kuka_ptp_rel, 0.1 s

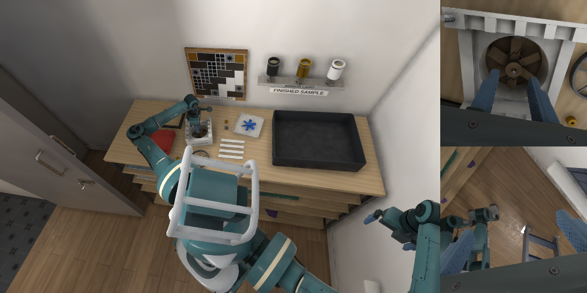R joints -2 116 18 99 118 -100 16, 362 -441 283, 0 0 -100, 0 -100 0, 110. L joints 45 87 -44 101 -92 92 143, 379 487 81, 0 0 -100, -78 -63 0, 38. Torso joints 375. Base. Camera -67 -175 1055, 37 41 -84, 66 -75 -7

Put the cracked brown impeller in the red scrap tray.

L: PTP_REL {A1 -0.44, A2 -0.04, A3 -0.32, A4 0.01, A5 -0.20, A6 -0.73, A7 0.05}
